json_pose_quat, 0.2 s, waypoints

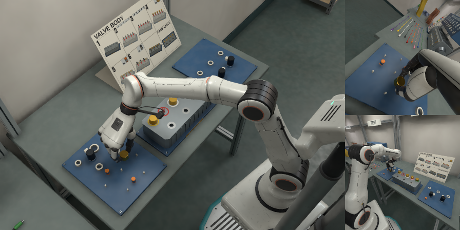R 521 395 50, 0 0 -100, -20 98 0, 12, tips 22 42 176, 23 90 178, 9 61 93, -14 58 82, -30 58 74. Base. Camera -111 679 1224, 45 -38 -81, -64 -77 0
{"arm": {"position": [0.521, 0.395, 0.050], "rotation": [0.000, 0.099, -0.995, -0.001], "gripper": 0.012, "thumb": [0.022, 0.042, 0.176], "index": [0.023, 0.090, 0.178], "middle": [0.009, 0.061, 0.093], "ring": [-0.014, 0.058, 0.082], "little": [-0.030, 0.058, 0.074]}, "base": [0.000, 0.000, 0.000]}

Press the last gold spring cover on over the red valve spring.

{"arm": {"position": [0.521, 0.396, 0.058], "rotation": [0.001, 0.099, -0.995, 0.000], "gripper": 0.001, "thumb": [0.025, 0.072, 0.167], "index": [0.027, 0.061, 0.167], "middle": [0.009, 0.062, 0.090], "ring": [-0.014, 0.059, 0.080], "little": [-0.030, 0.059, 0.072]}}
